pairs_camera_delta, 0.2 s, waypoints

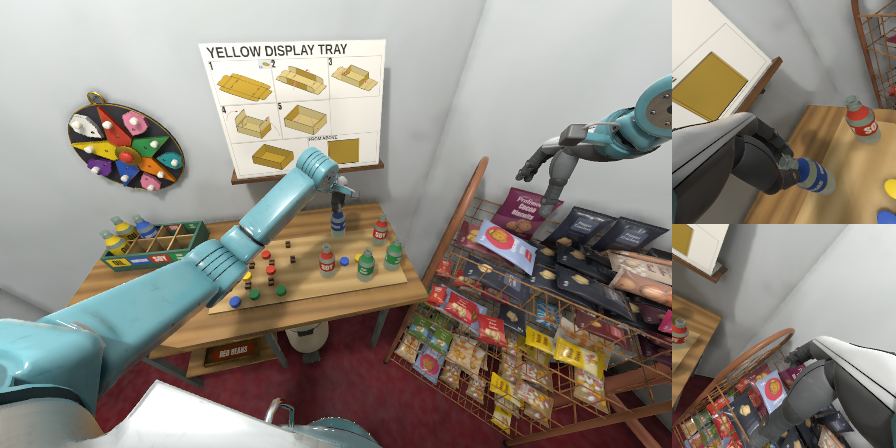R 382 -63 433, 0 72 70, 26 -67 69, 96, tips 15 -12 123, 21 106 124, 4 106 125. L 6 -50 674, 1 69 72, -27 70 -67, 16, tips 15 -30 124, 21 -61 125, 4 -60 125. Base. Camera 595, 0 -72 -70

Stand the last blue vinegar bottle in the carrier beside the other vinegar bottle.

R: position x=+0 y=+0 z=+0 | L: position x=-54 y=+5 z=-16 rotation rx=+0.0 ry=-3.6 rz=-3.5 grip=-15 thumb thumb_x=+1 thumb_y=-13 thumb_z=-4 index index_x=+0 index_y=+9 index_z=-3 middle middle_x=+0 middle_y=+4 middle_z=-1 | base forward=+0 left=+0 turn_left=+0.0
